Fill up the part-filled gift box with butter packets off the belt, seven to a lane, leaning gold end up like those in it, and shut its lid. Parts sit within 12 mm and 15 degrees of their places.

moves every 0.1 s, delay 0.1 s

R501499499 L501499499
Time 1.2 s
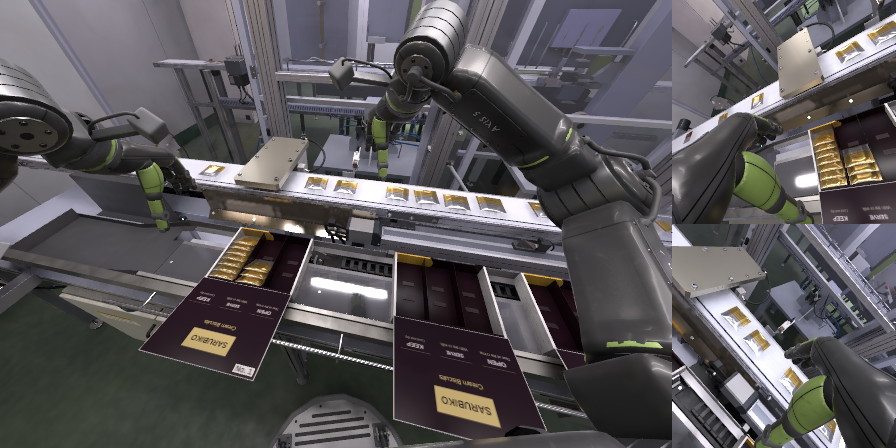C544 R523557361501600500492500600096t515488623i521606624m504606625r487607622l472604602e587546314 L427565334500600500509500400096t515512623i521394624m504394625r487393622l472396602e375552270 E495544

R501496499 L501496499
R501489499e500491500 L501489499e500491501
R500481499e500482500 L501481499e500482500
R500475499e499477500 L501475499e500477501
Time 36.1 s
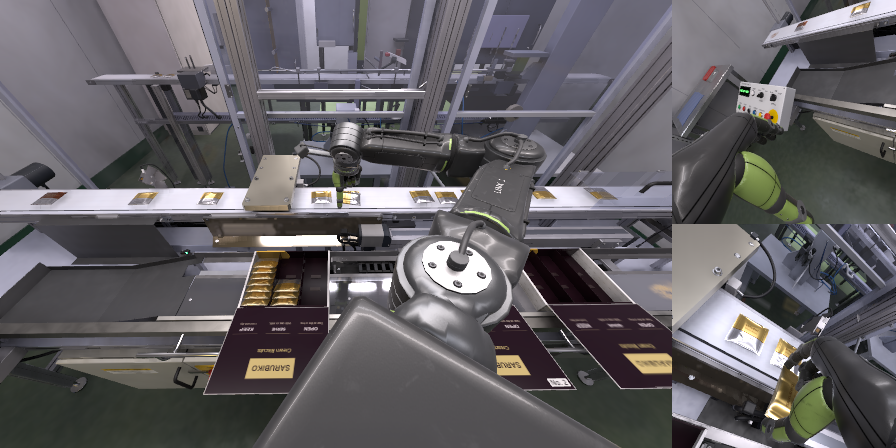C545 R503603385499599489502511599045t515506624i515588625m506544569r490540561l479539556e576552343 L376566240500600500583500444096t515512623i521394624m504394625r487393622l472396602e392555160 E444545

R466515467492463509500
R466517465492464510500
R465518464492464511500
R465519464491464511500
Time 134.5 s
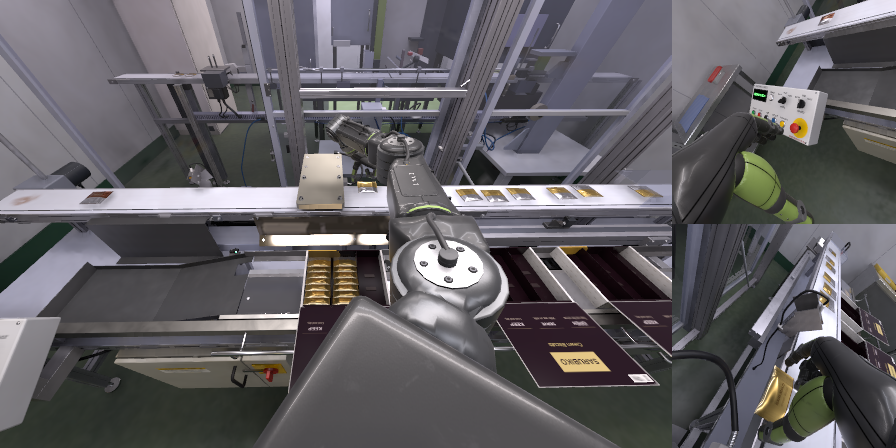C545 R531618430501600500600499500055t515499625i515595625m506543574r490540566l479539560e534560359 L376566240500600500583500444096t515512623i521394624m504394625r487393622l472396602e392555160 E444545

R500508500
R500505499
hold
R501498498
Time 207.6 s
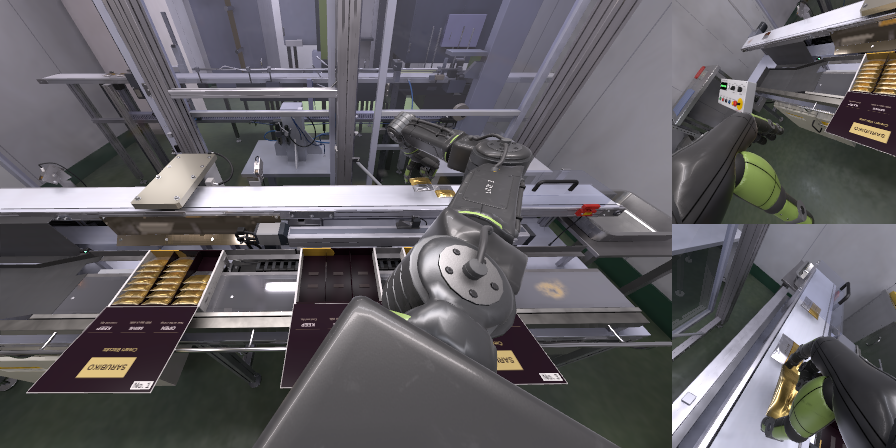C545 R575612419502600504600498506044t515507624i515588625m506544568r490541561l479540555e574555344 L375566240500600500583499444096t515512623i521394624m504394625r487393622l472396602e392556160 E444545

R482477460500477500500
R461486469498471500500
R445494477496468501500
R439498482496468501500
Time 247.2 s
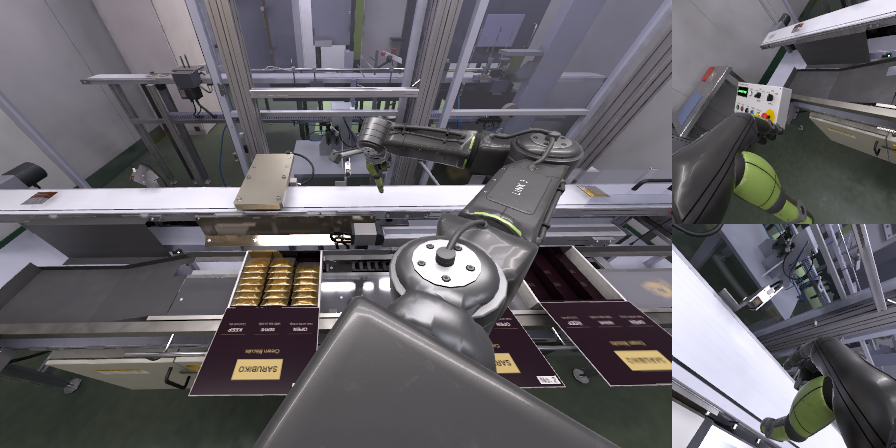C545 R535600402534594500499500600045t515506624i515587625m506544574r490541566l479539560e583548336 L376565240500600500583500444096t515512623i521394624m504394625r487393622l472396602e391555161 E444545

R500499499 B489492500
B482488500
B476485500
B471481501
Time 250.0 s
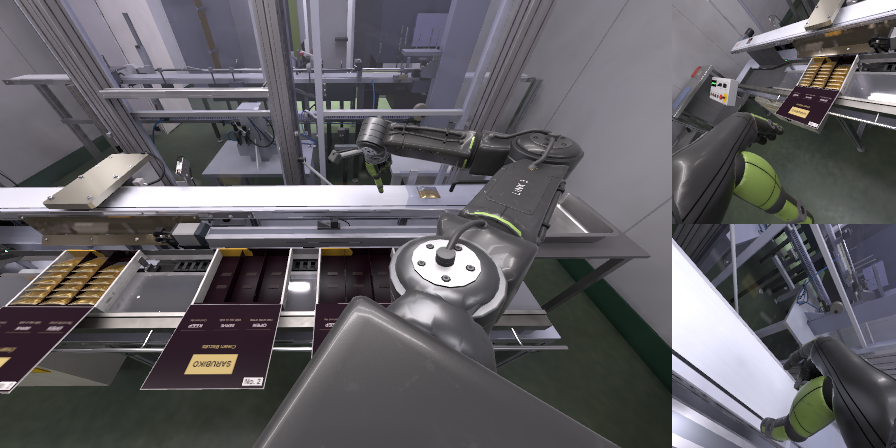C545 R535600401534594500499500600045t515506624i515587625m506544574r490541566l479539560e581548336 L375565240500600500583500444096t515512623i521394624m504394625r487393622l472396602e389555161 E444545

B494496500
hold
hold
hold
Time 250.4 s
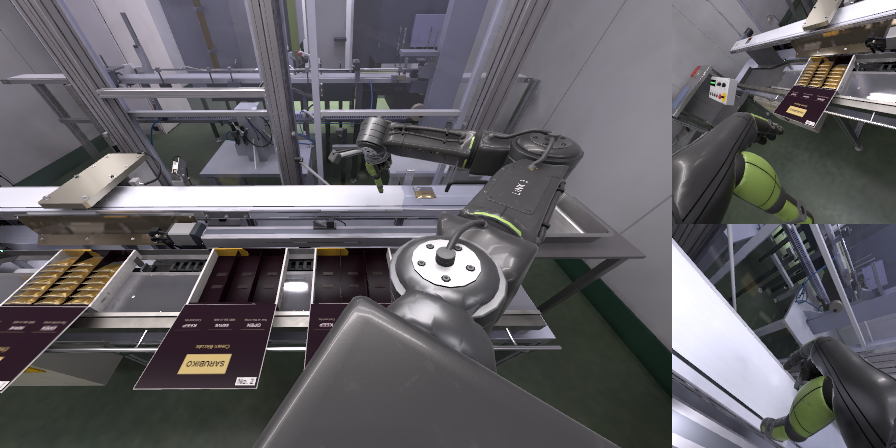C545 R535600401534594500499500600045t515506624i515587625m506544574r490541566l479539560e583548336 L375565240500600500583500444096t515512623i521394624m504394625r487393622l472396602e391555161 E444545

hold
hold
hold
hold
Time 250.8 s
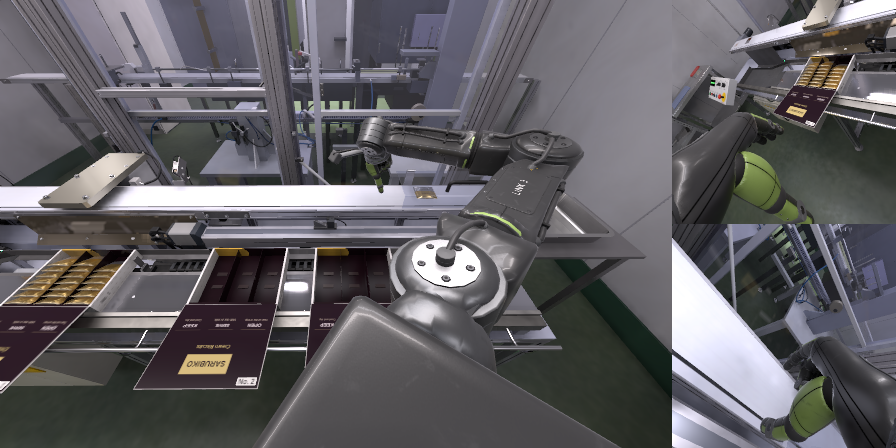C545 R535600401534594500499500600045t515506624i515587625m506544574r490541566l479539560e583548336 L376565240500600500583500444096t515512623i521394624m504394625r487393622l472396602e391555161 E444545

hold
R503502501505501496500
R507506504511502492500
R511511507516504487500
R514514510521505483500
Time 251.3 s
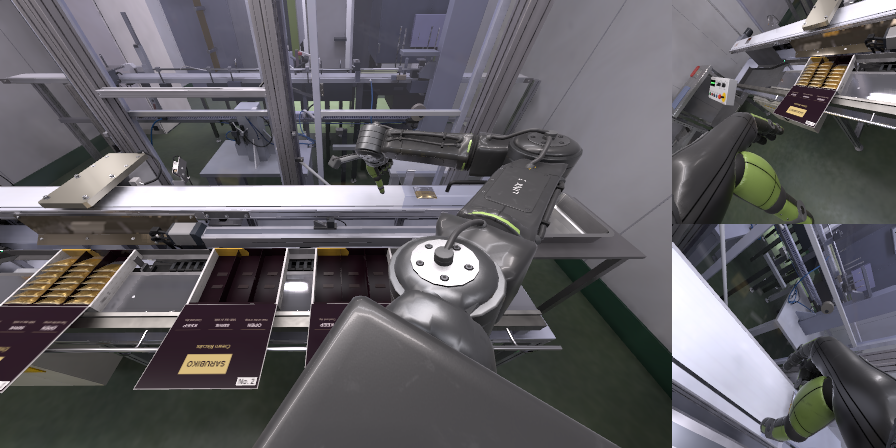C545 R537602403540592506500493600045t515506624i515587625m506544574r490541566l479539560e583548337 L376565240500600500583500444096t515512623i521394624m504394625r487393622l472396602e391555161 E444545

R515515511523505482500
R514515510523505482500
R512513508519504485500
R509509506514502489500
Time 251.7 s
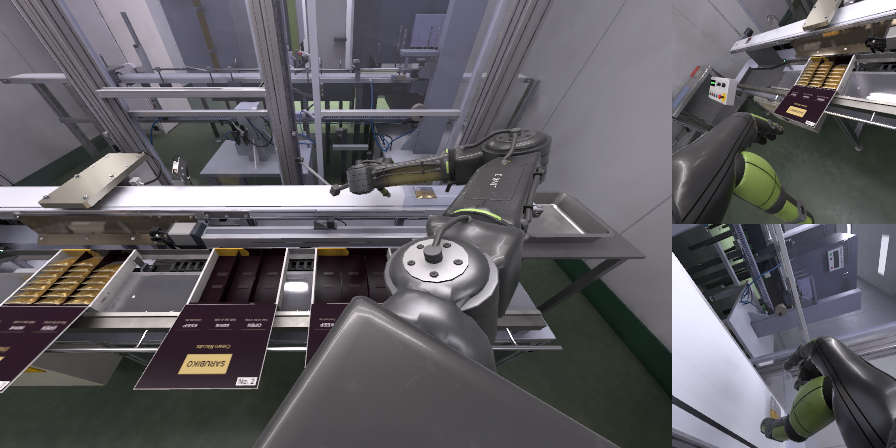C545 R545607409563572529502461592045t515506624i515587625m506544574r490541566l479539560e577550343 L376565240500600500583500444096t515512623i521394624m504394625r487393622l472396602e391555161 E444545

R505503503507501494500
hold
hold
hold
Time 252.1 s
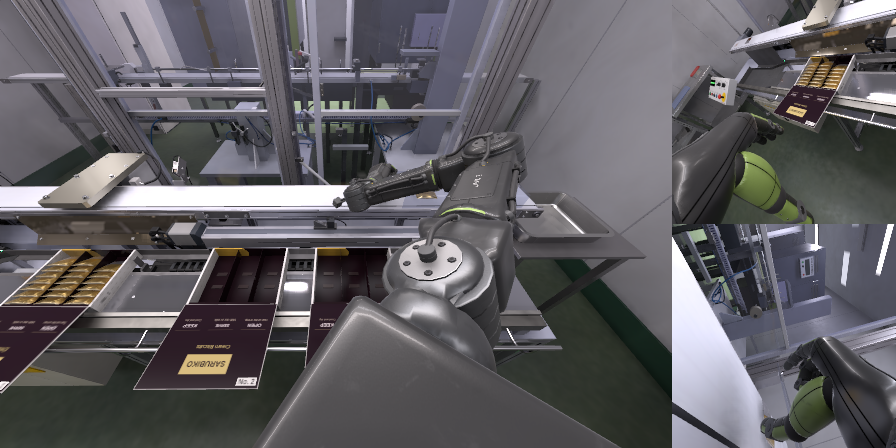C545 R547609411571561536499450587045t515506624i515587625m506544574r490541566l479539560e573552345 L376565240500600500583500444096t515512623i521394624m504394625r487393622l472396602e391555161 E444545

R500499499
R504499499
R512499499
R517499499
R518499499
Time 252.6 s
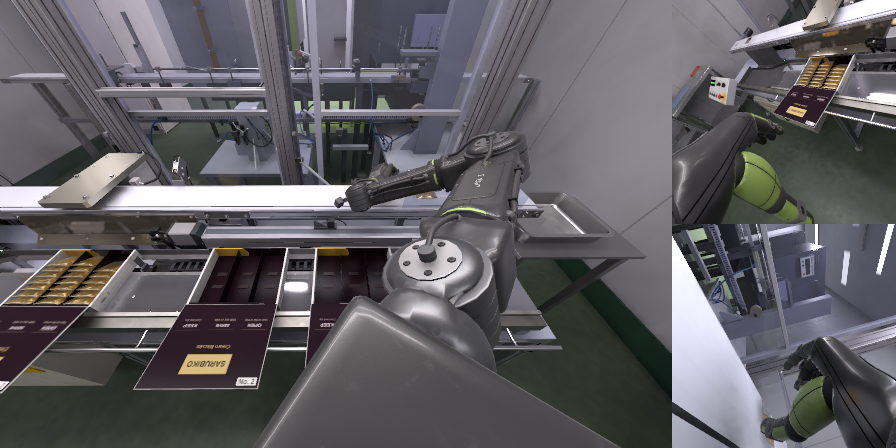C545 R550610411571561536499450587045t515506624i515587625m506544574r490541566l479539560e574551345 L376565240500600500583500444096t515512623i521394624m504394625r487393622l472396602e391555161 E444545

R518499500
R518499500501501500500
R514499499
R507498499
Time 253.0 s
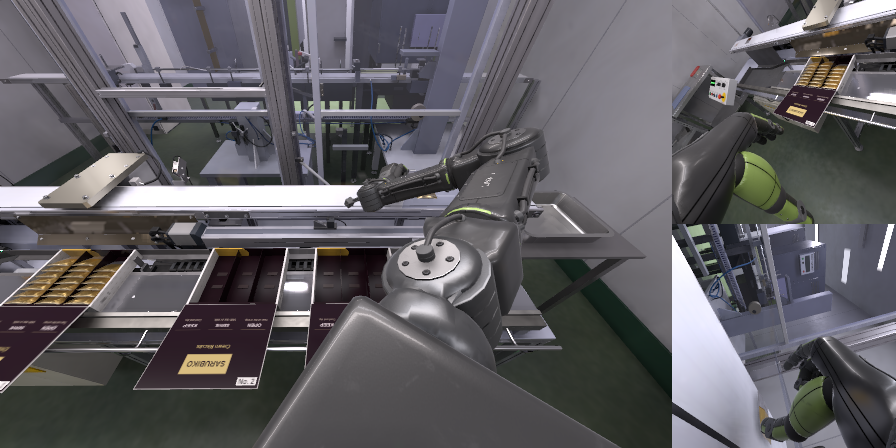C545 R557610411571561536500450586045t515506624i515587625m506544574r490541566l479539560e578548342 L376565240500600500583500444096t515512623i521394624m504394625r487393622l472396602e391555161 E444545

hold
hold
Rt500510500i500495500
hold
Rt500504500i500495500
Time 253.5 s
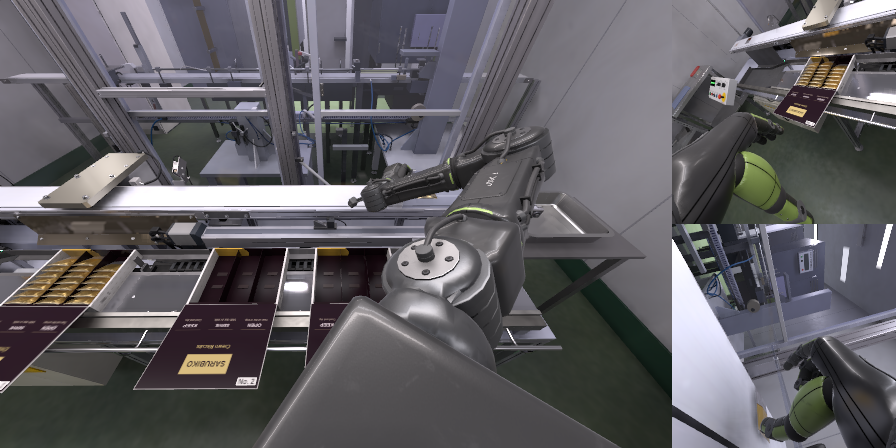C545 R559610411571561536500450586043t515507624i515586625m506544574r490541566l479539560e578548341 L376565240500600500583500444096t515512623i521394624m504394625r487393622l472396602e391555161 E444545

Rt500502500i500495500
Rt500498500i500499500
Rt500503500i500496500m500500499r500500499l500500499
Rm500499500r500499500l501500500
Ri500496500m500500499l500500499
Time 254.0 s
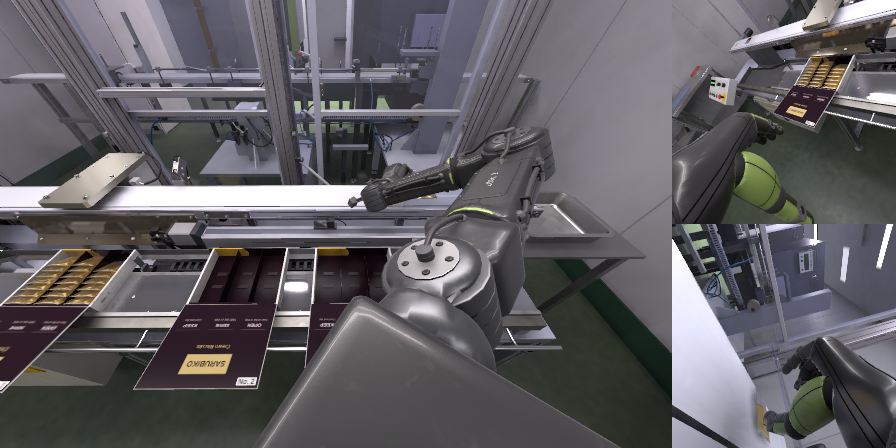C545 R559610411571561536500450586034t515513625i515580625m506544574r490541566l479539559e578548341 L376565240500600500583500444096t515512623i521394624m504394625r487393622l472396602e391555161 E444545

Rt500499500i499500500m500500501l500500501
Rt500501500
R500497499499500500500t500501500i500501500
R500492499497500499500t500501500
R500488501495501498500
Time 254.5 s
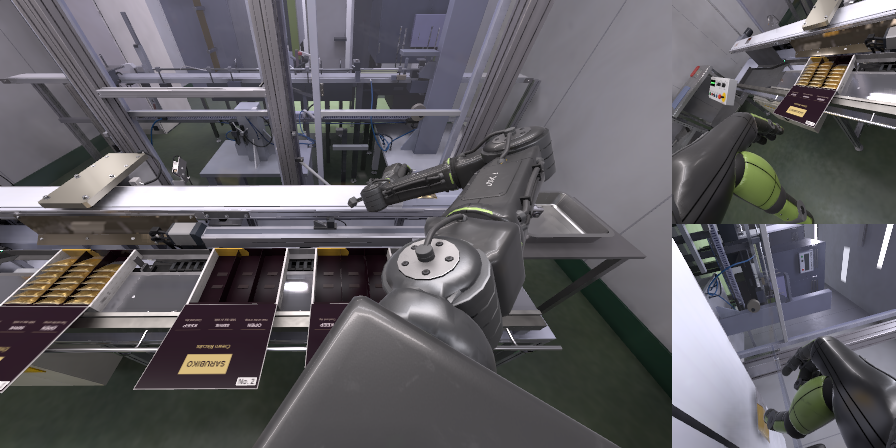C545 R559610411571561535500450586030t515515625i515578625m506543575r490540566l479539560e578548341 L376565240500600500583500444096t515512623i521394624m504394625r487393622l472396602e391555161 E444545

R500484502494502497500
R500481503493502497500
R499479506492502496500t497503500
R499479509491502496500
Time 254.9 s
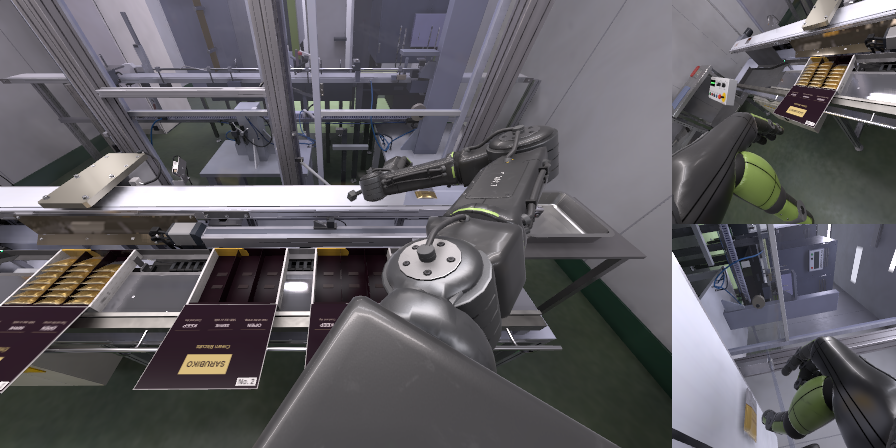C545 R559604412574561528500458591032t517513625i515578625m506543575r490540566l479539560e579547340 L375565240500600500583500444096t515512623i521394624m504394625r487393622l472396602e391555161 E444545

R499479511490501496500t497505499
R499480513490501495500t498501500i500495500
R500482515490501495500t499500500
R500485517490501495500i500495500
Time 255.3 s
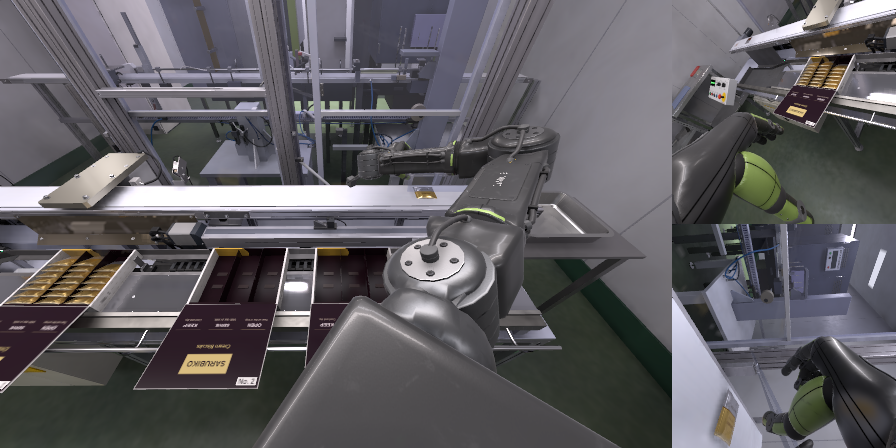C545 R559596416578559518500471596033t516512624i515577625m506543575r490540566l479539560e578547341 L376565240500600500583500444096t515512623i521394624m504394625r487393622l472396602e391555161 E444545

R499487519490501495500t499501500i500495500
R499489521490501495500t499503500i500498500m500500499
R499491522490501495500t499508500i500495499m500500498r500501498l500500498
R500494522490500495500t500514499i501492498m500500497r500500497l501500497
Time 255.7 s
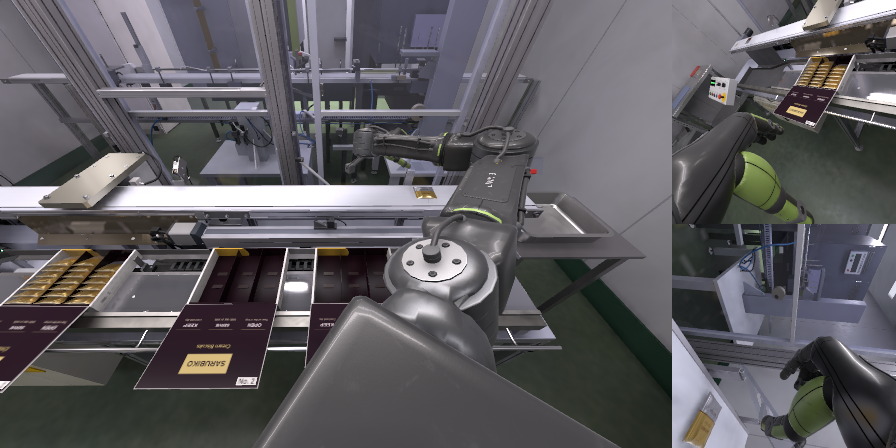C545 R559590424583556507500486599035t516507624i515571626m506543574r490540566l479539560e573550346 L376565240500600500583500444096t515512623i521394624m504394625r487393622l472396602e391555161 E444545

R500497521491499495500t500515499i501492498m500500497r500500497
R499498520492499496500t500515499i501492499m500500497r500500497l501501497
R499499518493500498500t500513499i500494499m500500497r500500497
R499501516495500500500t501511499i500494499m500500497r500500497l500500498
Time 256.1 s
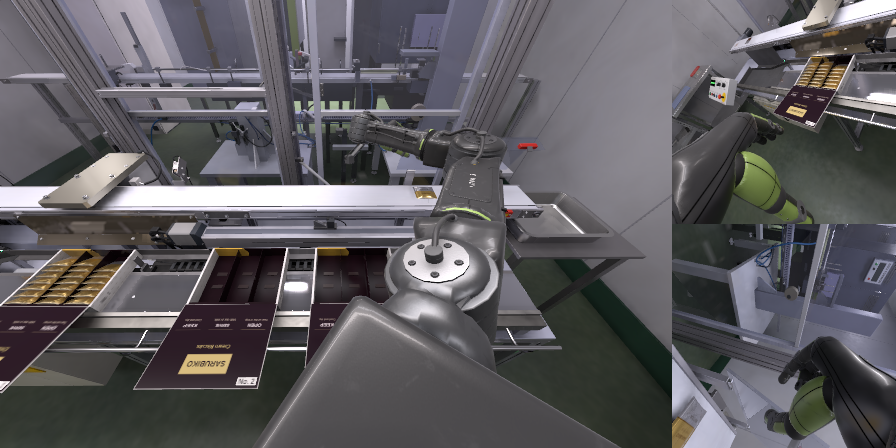C545 R559589433586550499500501600022t515516624i516563624m506543571r490540563l479539557e564554351 L376565240500600500583500444096t515512623i521394624m504394625r487393622l472396602e391555161 E444545

R499502513496499500500t501510499i500494499m500500497r500500497l500500498
R500502510496499500500t501508499i500495499m500500497r500500497l500500498
R500501507497500500500t500499501i498512502m500500506r500500505l500499505
R498500503t500485502i499525503l500499505
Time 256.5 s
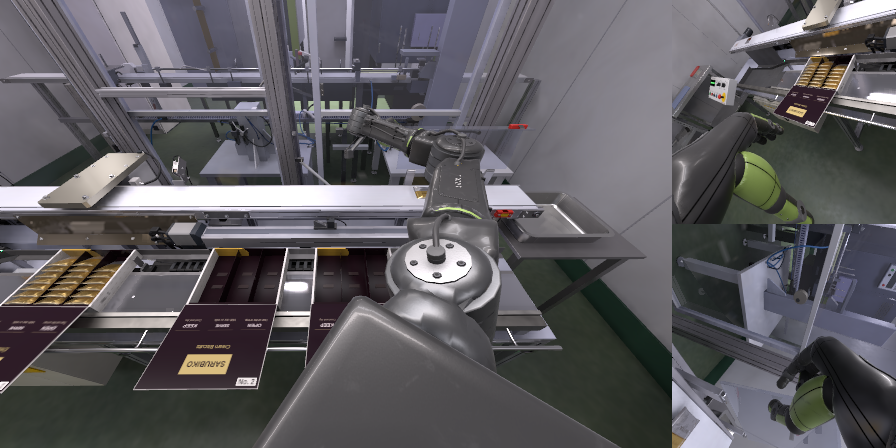C545 R559590439587550495500509600006t515528623i517555623m506543567r491540559l479540554e558557354 L376565240500600500583500444096t515512623i521394624m504394625r487393622l472396602e391555161 E444545

R496499500t500483501
R494498499t500488500
R491498499t500496500m500500501r499500501l500500501
R488498498
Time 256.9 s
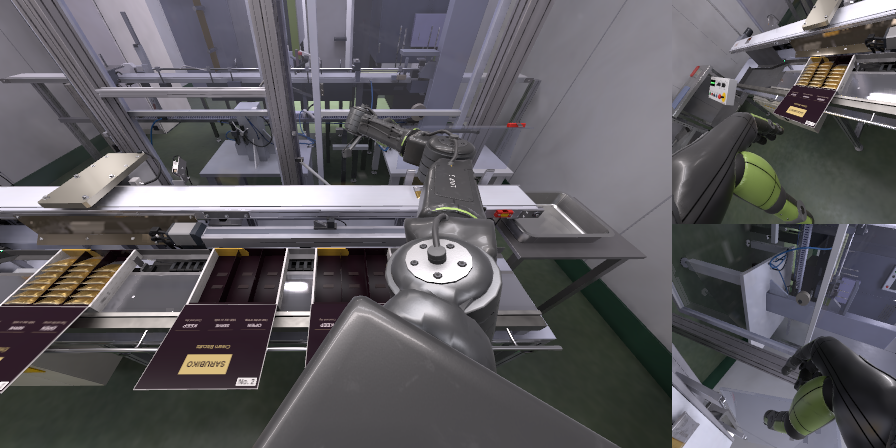C545 R557590440586550495500510600034t515513625i515580626m506543573r491540565l479539559e555557355 L376565240500600500583500444096t515512623i521394624m504394625r487393622l472396602e391555161 E444545

R485498498t500501500
R483498498
R482499498e487498505
R485499499e489498503
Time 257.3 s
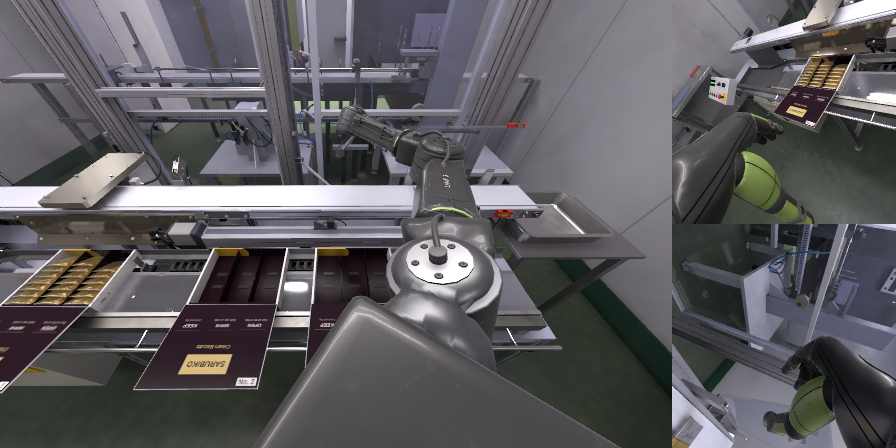C545 R552590440586550495500510600034t515513625i515580626m506543574r490540565l478539560e551558356 L376565240500600500583500444096t515512623i521394624m504394625r487393622l472396602e391555161 E444545

R493498499
hold
R501498498
hold
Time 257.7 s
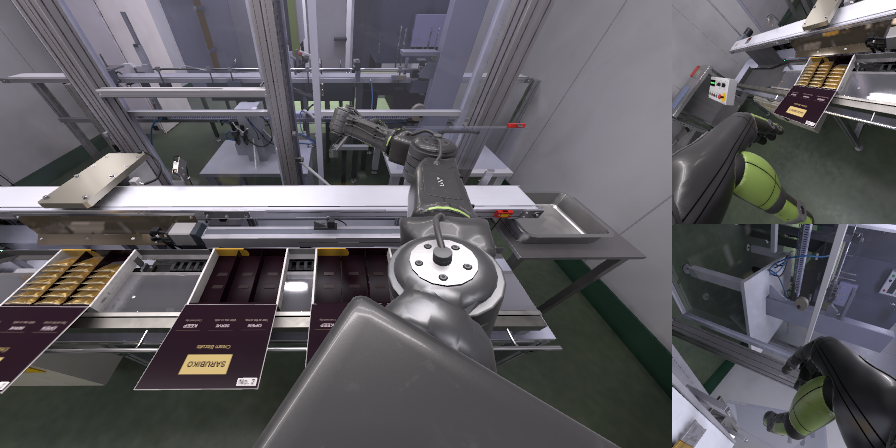C545 R547590440587550495500510600034t515513625i515580626m506543574r490540566l478539560e548558357 L376565240500600500583500444096t515512623i521394624m504394625r487393622l472396602e392555161 E444545

R499498491t500505500i499495500
R496498479
R493501465501500507500t500505500i500496500
R491505451502501518500t500504499i500496499
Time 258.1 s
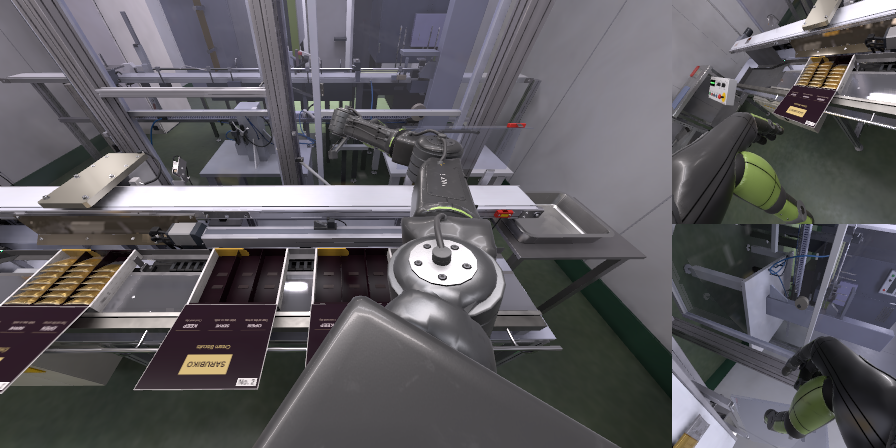C545 R546590436586550495500510600029t515516625i515577626m506543574r490540566l478539560e552558356 L376565240500600500583500444096t515512623i521394624m504394625r487393622l472396602e392555160 E444545

R491508445504501528500t500499500i500499500
R492510446505502535500t500500499
R506513457504502533500t500499500e552480463
R530515474502502524500
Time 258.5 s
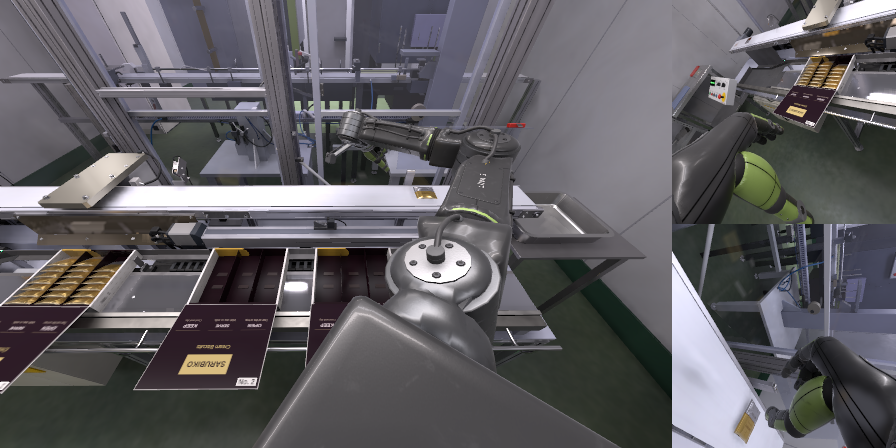C545 R541595415563578499498503600026t515518624i515575625m506543574r490540566l478539560e572551346 L376565240500600500583500444096t515512623i521394624m504394625r487393622l472396602e391555161 E444545

R549515491501501515500
R559512502
R562510508
R562510510e515497479
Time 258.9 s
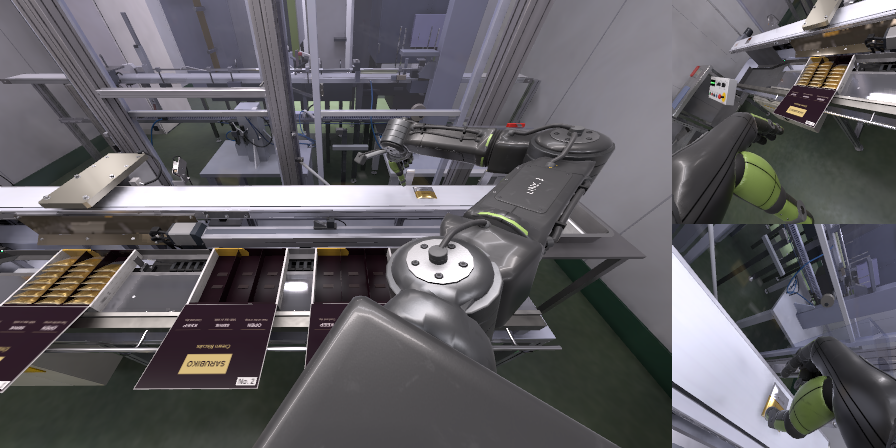C545 R555602409543590501499500600026t515518624i515575626m506543574r490540566l478539560e588544330 L375565240500600500583500444096t515512623i521394624m504394625r487393622l472396602e391555161 E444545

R561511510
R560514509
R549518507
R530522504
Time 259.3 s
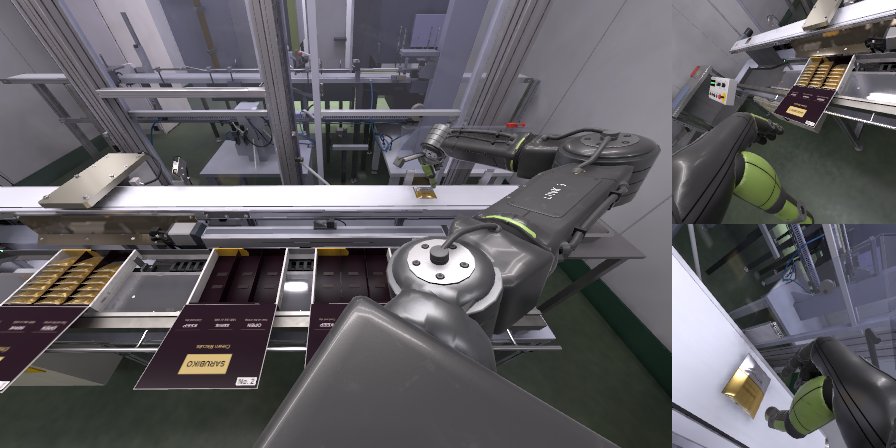C545 R585608414542591500499500600026t515518624i515575626m506543574r490540566l478539560e593542323 L375565240500600500583500444096t515512623i521394624m504394625r487393622l472396602e391555161 E444545

R513519501
R504508500
hold
R499498499
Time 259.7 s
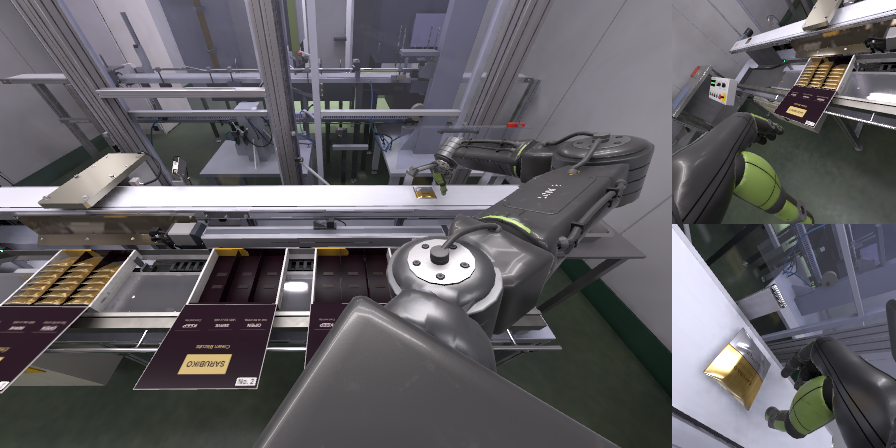C545 R594616415542591500499500600026t515518624i515575626m506543574r490540566l478539560e593543323 L375565240500600500583500444096t515512623i521394624m504394625r487393622l472396602e391555161 E444545

R499499499
R499502499
R499507498500501500500
R498508498
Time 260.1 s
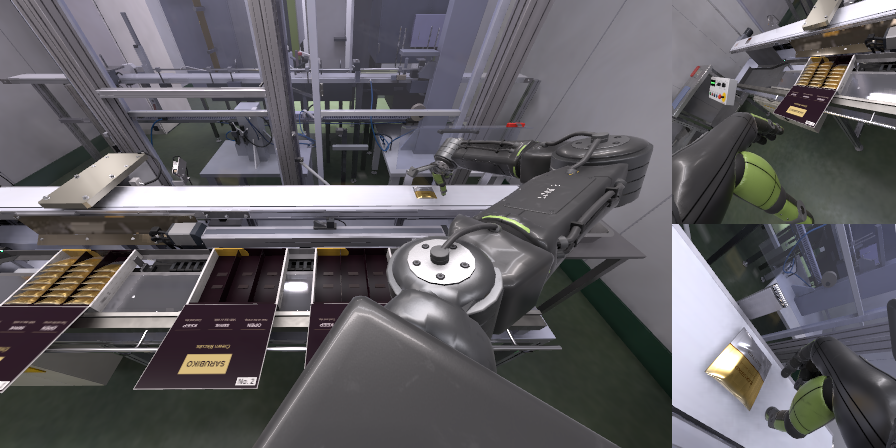C545 R594617415542591500499500600026t515518624i515575626m506543574r490540566l478539560e593543323 L375565240500600500583500444096t515512623i521394624m504394625r487393622l472396602e391555161 E444545

R496506498
R494504498
R492501499
R486499499
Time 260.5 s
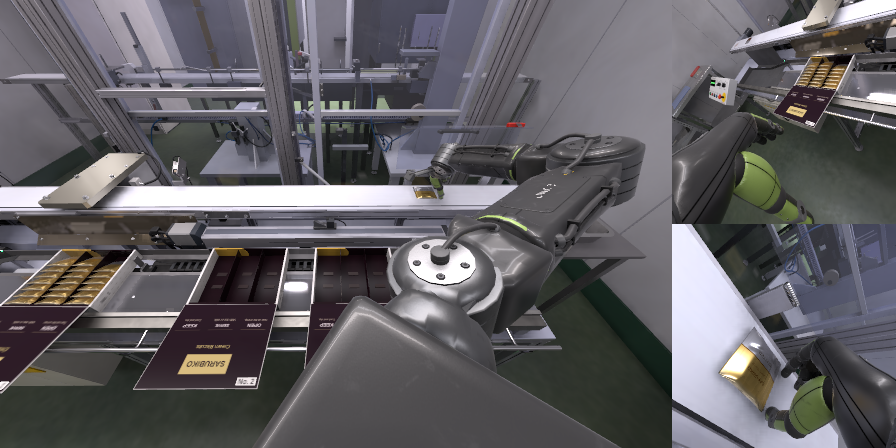C545 R592620414542591500500500600026t515518624i515575626m506543574r490540566l478539560e593544324 L375565240500600500583500444096t515512623i521394624m504394625r487393622l472396602e391555161 E444545

R476499498
R470499497
R469499497
R469499498t500501501e495507508
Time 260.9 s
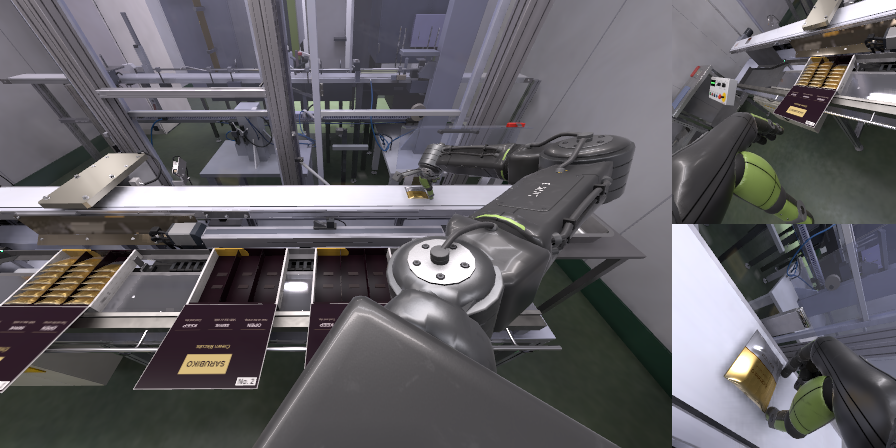C545 R582620414542591500500500600026t515518624i515575626m506543574r490540566l478539560e591544326 L375565240500600500583500444096t515512623i521394624m504394625r487393622l472396602e391555161 E444545

R469499497
R470499497t501501500
R470499497
R469499497
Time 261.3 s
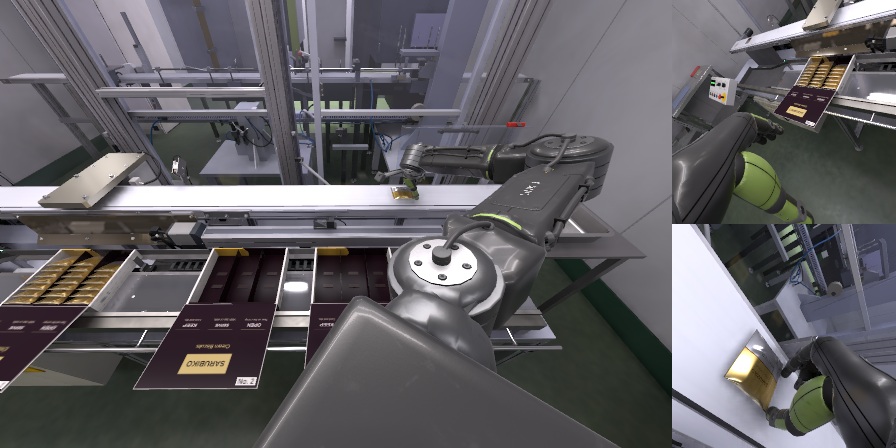C545 R569619413542591500500500600025t514519625i515575626m506543574r490540566l478539560e589546330 L375565240500600500583500444096t515512623i521394624m504394625r487393622l472396602e391555161 E444545

R469499497
R469499497
R470499497t502499500
R469499497
